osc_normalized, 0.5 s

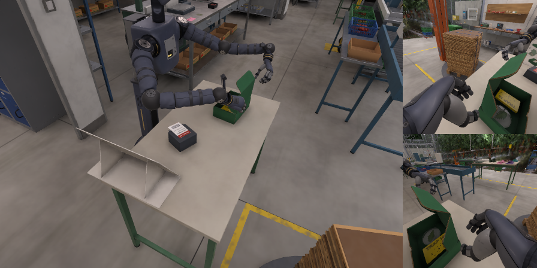R 590 -149 994, -21 60 -77, 94 33 -1, 36, tips 15 21 125, 21 72 125, 4 72 125, -12 73 121, -27 75 109. L 652 204 995, -41 -50 -76, -77 64 0, 36, tips 15 -21 125, 21 -73 126, 4 -72 126, -12 -73 121, -27 -74 109. Base. Camera 784 -1200 1721, -25 69 -68, 92 38 4

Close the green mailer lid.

[0.004, 0.014, -0.021, 0.007, -0.005, 0.020, 0.25, 0.000, 0.000, 0.000, 0.000, 0.000, 0.000, 0.000, 0.000, 0.000, 0.000, 0.000, 0.000, 0.000, 0.000, 0.000, -0.003, -0.016, -0.023, 0.002, -0.006, -0.009, 0.26, 0.000, 0.000, 0.000, 0.000, 0.000, 0.000, 0.000, 0.000, 0.000, 0.000, 0.000, 0.000, 0.000, 0.000, 0.000, 0.000, 0.000, 0.000]
